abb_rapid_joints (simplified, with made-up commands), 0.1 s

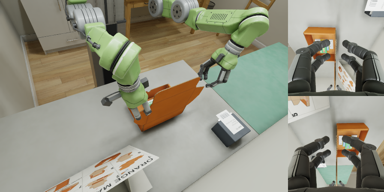R joints 3 43 54 15 138 146 -55, 658 -168 1091, 1 26 -97, -100 1 -1, 27, tips 18 -22 146, 18 21 147, -18 21 147, -18 -21 146. L joints 4 45 49 19 135 148 -58, 663 170 1091, 0 -26 -97, 100 -1 0, 26, tips 18 21 146, 18 -21 147, -18 -21 147, -18 21 147. Torso joints 735. Base. Camera 910 -346 1554, -49 38 -78, 49 86 11
T_ROB_R: MoveAbsJ [3.4,43.0,54.1,15.2,137.6,145.8,-55.4], v10, fine, tool0;
T_ROB_R: g_MoveTo 26.9;
T_ROB_R: Set_thumb [18.3,-21.5,146.2];
T_ROB_R: Set_index [18.4,21.4,146.8];
T_ROB_R: Set_middle [-18.4,21.2,146.9];
T_ROB_R: Set_ring [-18.4,-21.1,146.4];
T_ROB_L: MoveAbsJ [3.6,45.5,48.7,18.7,135.5,148.5,-58.4], v10, fine, tool0;
T_ROB_L: g_MoveTo 26.3;
T_ROB_L: Set_thumb [18.4,21.3,146.2];
T_ROB_L: Set_index [18.4,-21.0,146.8];
T_ROB_L: Set_middle [-18.4,-21.3,146.7];
T_ROB_L: Set_ring [-18.4,21.4,146.8];
Set_torso [734.7];
Set_base [0.0,0.0,0.0];

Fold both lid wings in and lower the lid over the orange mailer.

T_ROB_R: MoveAbsJ [3.4,42.9,53.4,15.7,137.9,145.3,-55.0], v30, fine, tool0;
T_ROB_R: g_MoveTo 26.8;
T_ROB_R: Set_index [18.4,21.3,146.9];
T_ROB_R: Set_middle [-18.4,20.6,146.1];
T_ROB_R: Set_ring [-18.4,-21.1,146.1];
T_ROB_L: MoveAbsJ [3.5,45.1,48.4,19.3,135.7,148.1,-58.0], v30, fine, tool0;
T_ROB_L: g_MoveTo 26.1;
T_ROB_L: Set_thumb [18.4,21.5,146.2];
T_ROB_L: Set_index [18.4,-20.9,147.0];
T_ROB_L: Set_middle [-18.4,-21.7,146.3];
T_ROB_L: Set_ring [-18.4,21.8,146.3];
Set_base [0.1,0.0,0.0];
